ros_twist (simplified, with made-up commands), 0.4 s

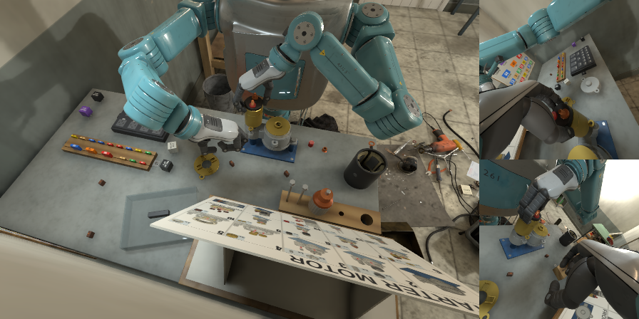R 559 -50 193, 0 1 -100, -40 92 0, 19, tips 17 23 107, 17 70 108, 6 44 74. L 389 -17 193, -1 0 -100, -48 88 1, 44, tips 15 -17 124, 24 -76 125, 5 -76 125. Base. Camera 847 83 668, -49 -16 -85, -26 97 -4

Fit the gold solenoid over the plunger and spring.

right_twist: {linear: {x: 0.000, y: 0.000, z: 0.000}, angular: {x: 0.00, y: 0.00, z: 0.00}}
right_gripper: {position: 0.019}
right_thumb: {thumb_x: 0.000, thumb_y: 0.000, thumb_z: 0.000}
right_index: {index_x: 0.000, index_y: 0.000, index_z: 0.000}
right_middle: {middle_x: 0.000, middle_y: 0.000, middle_z: 0.000}
left_twist: {linear: {x: 0.000, y: 0.000, z: -0.023}, angular: {x: 0.00, y: 0.00, z: 0.00}}
left_gripper: {position: 0.029}
left_thumb: {thumb_x: 0.000, thumb_y: 0.000, thumb_z: 0.000}
left_index: {index_x: 0.000, index_y: 0.000, index_z: 0.000}
left_middle: {middle_x: 0.000, middle_y: 0.000, middle_z: 0.000}
cmd_vel: {linear: {x: 0.000, y: 0.000}, angular: {z: 0.000}}
